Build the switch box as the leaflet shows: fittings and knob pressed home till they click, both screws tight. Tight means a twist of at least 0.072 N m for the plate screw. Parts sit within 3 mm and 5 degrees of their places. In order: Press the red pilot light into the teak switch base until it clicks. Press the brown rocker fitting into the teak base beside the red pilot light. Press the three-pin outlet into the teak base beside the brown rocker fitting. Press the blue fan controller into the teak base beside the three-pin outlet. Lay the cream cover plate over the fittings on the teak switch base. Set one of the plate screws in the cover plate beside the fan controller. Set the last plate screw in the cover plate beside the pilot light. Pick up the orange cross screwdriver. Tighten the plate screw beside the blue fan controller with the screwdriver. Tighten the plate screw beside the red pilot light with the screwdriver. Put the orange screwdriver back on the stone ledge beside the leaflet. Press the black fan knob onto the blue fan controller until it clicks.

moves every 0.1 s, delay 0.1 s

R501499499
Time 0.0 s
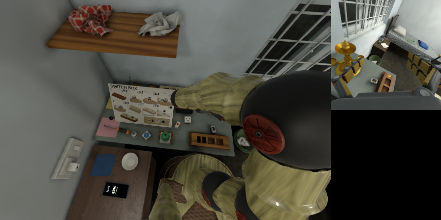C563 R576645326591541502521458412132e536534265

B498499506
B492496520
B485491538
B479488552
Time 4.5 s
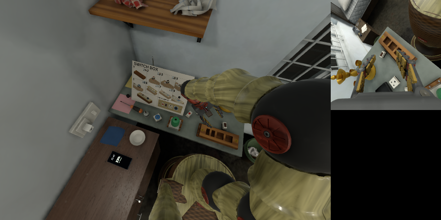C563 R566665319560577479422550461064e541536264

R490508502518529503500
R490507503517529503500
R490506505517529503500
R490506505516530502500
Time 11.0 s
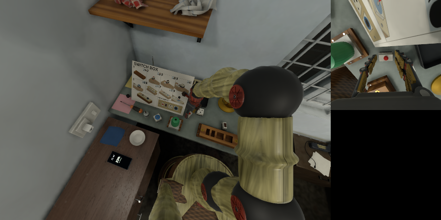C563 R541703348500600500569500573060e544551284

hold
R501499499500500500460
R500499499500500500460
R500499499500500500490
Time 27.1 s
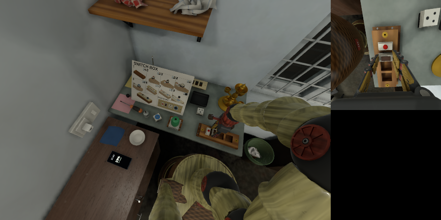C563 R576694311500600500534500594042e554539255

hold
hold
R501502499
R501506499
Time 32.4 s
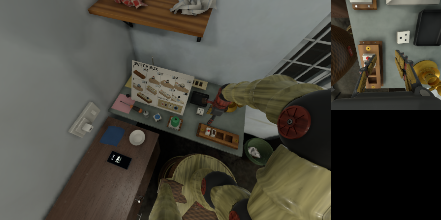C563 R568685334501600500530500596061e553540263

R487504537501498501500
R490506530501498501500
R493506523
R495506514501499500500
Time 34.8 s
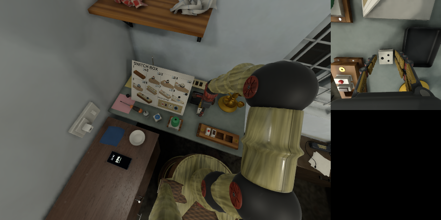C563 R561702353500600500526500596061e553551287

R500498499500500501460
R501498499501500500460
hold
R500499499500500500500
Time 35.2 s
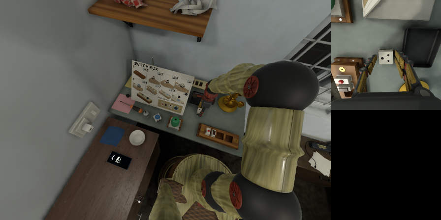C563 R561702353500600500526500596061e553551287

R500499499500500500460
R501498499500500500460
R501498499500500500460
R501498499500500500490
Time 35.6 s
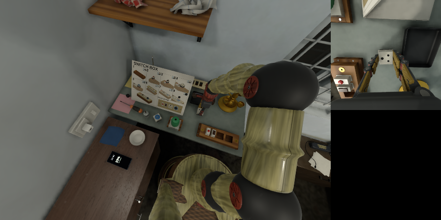C563 R561702353500600501526500596043e553551287

R500499499500500500490
R500498499500500500490
hold
hold
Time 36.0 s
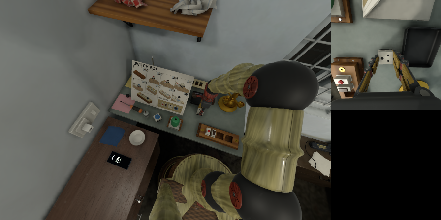C563 R561702353500600500526500596043e553551287

hold
hold
hold
R502494497500496500500
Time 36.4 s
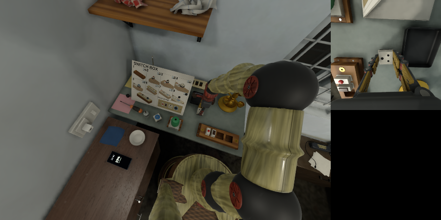C563 R561702353500600500526500596042e553551287

R503489495500491500500
R504484493500485500500
R505482490500479500500
R507480488500472500500
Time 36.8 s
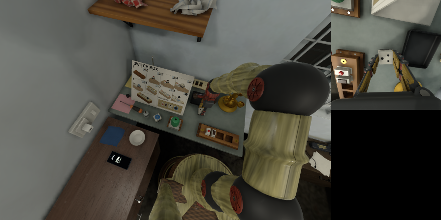C563 R562698351500600500510499600042e553549284

R508478486499466500500
R509478485499464500500
R509479484499463500500
R509482483500463500500
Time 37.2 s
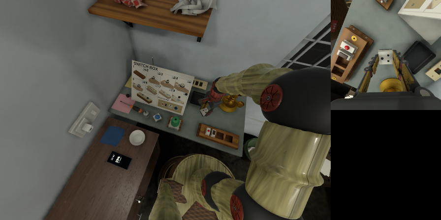C563 R566689346500600501461499592042e554544276

R510485482500462500500
R511490480499463500500
R512493479499463499500
R513496478500463499500
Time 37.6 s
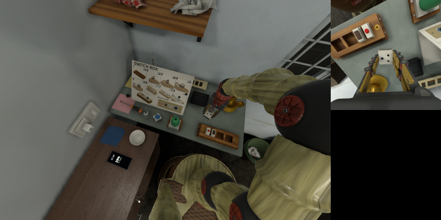C563 R570684338499600501419499558042e554540267

R513498476500462500500
R513499475499462500500
R513499476499463499500
R513499477500463499500
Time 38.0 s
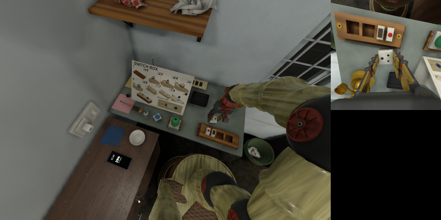C563 R575684329499600501400499506042e554538261

R513499476500462499500
R513498476499462500500
R513499476499463500500
R513499477499463499500
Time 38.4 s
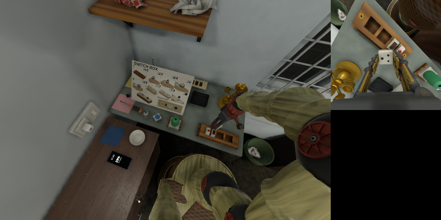C563 R580684319499600501412500453042e554537255

R512501477500463499500
R511503479500466499500
R509507482500470500500
R507509487499476500500
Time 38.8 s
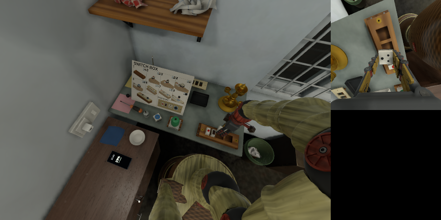C563 R585685310500600501446501416042e554536250

R505509491499483499500
R503507495500490499500
R501505497
R500502498500499500500
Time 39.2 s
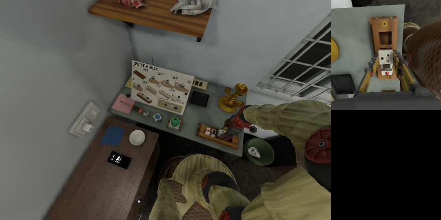C563 R587689307500600500466500406042e555537251

hold
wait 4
R500500499
R500502499
R500504499
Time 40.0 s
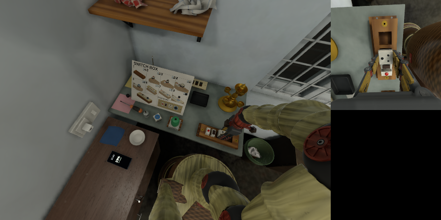C563 R587690307500600500467500406042e556538252

R500504499
R500504499
R501504499
R501504499
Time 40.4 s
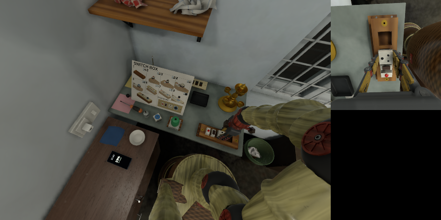C563 R587692307500600500467500406042e557539254

R500503499
hold
hold
hold
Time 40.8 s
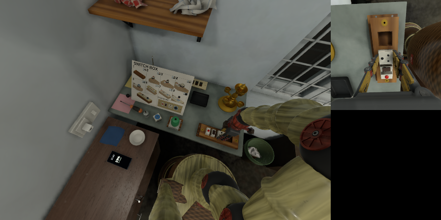C563 R587694307500600500467500406042e557539255

R500502499
R500506499
R500507499
R500507499
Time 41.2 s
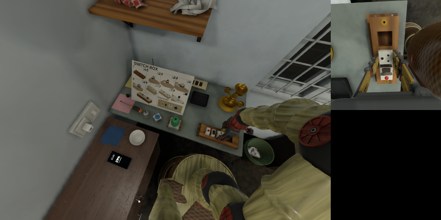C563 R587696307500600500467500406042e558540257

R500509499
R500512499
R500513499
R500515499
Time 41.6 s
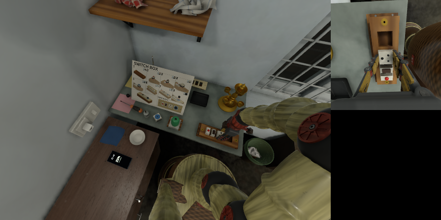C563 R587696308500600500467500406042e559541259

hold
hold
R500510499
R500506499
R500502499
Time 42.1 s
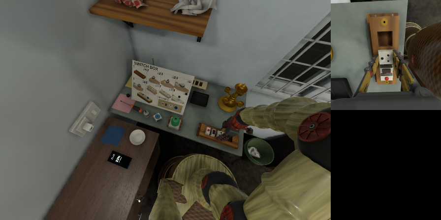C563 R587696308500600500467500406042e559540259

R500498499
R500496499
R500495499
R500494499
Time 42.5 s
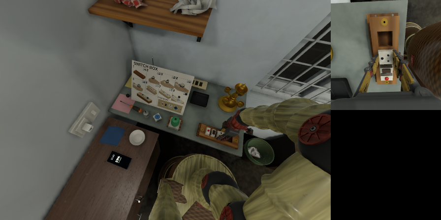C563 R587696307500600500467500406042e558540257

hold
hold
hold
hold
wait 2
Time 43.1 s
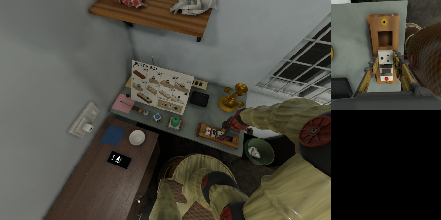C563 R587695307500600500467500406042e558540256

R500500499
R500501499501500500511
R500500499
R500499499
R500499499500500500500
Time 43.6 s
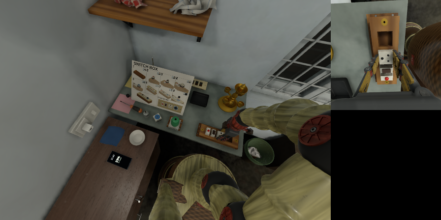C563 R587696307500600500467500406042e558540257

hold
hold
hold
hold
R497492500
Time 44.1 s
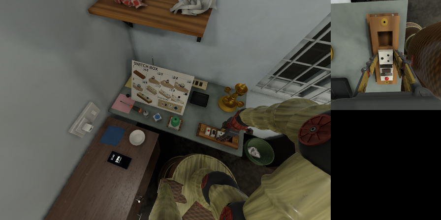C563 R587696307500600500467500406054e558540257

R492485501500501500507
R482480504
R472480507500501500500
R462481511500502500500
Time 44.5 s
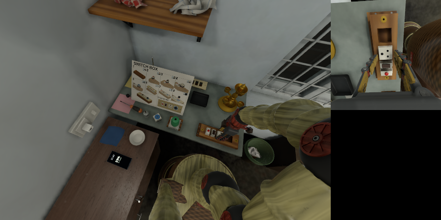C563 R583691308500600500466500406054e555538253

R455482513500503501500
R452483515500503501500
R451485515500504501500
R450486516501504502500
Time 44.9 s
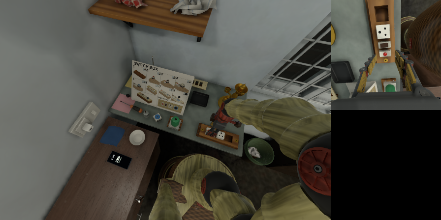C563 R565684314501600500462500407061e549535248

R450487516501505502500
R450489516500505502500
R449490517500506502500
R449492517500507502500
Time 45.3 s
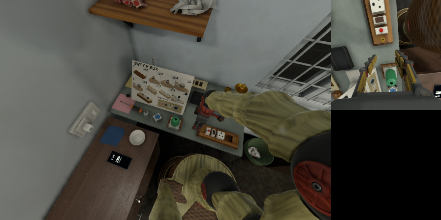C563 R544679321501600500456501410061e546535249

R449495516501508502500
R449498516501509502500
R449501517500511502500
R450505517500513502500
